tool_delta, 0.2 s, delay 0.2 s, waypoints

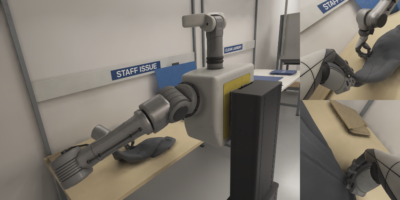R -224 734 1253, 6 100 -2, -97 7 24, 1, tips 18 47 131, 24 63 134, 6 65 133, -12 64 132. L -288 586 1010, -3 98 21, 11 21 -97, 0, tips 18 -49 132, 25 -61 136, 6 -59 135, -11 -55 132. Base. Camera 1549, -3 29 96, 99 11 0

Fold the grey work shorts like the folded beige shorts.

R500498502500500500499t501514494i498489496m500493499r500497500 L500501499500500500500t501481491i497517493m500507497 B500500500
